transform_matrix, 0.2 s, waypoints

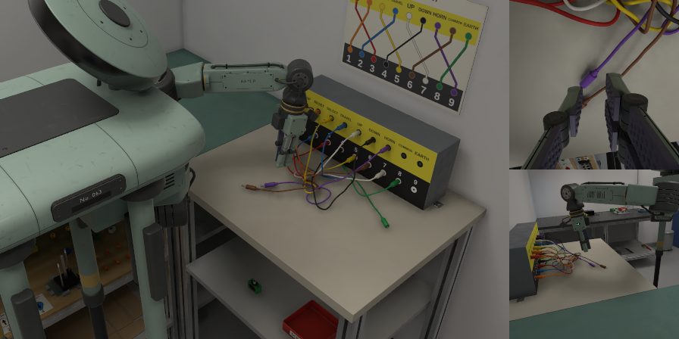R 674 68 101, -15 4 -99, -26 -96 0, 21. Base. Camera -312 -833 997, 57 58 -58, 73 -68 3
matrix: 0.953 -0.262 -0.150 0.674 -0.259 -0.965 0.039 0.068 -0.155 0.001 -0.988 0.101; gripper: 0.021
base: 0.000 0.000 0.000

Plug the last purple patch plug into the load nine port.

matrix: 0.812 -0.568 -0.135 0.654 -0.560 -0.823 0.095 0.084 -0.165 -0.001 -0.986 0.083
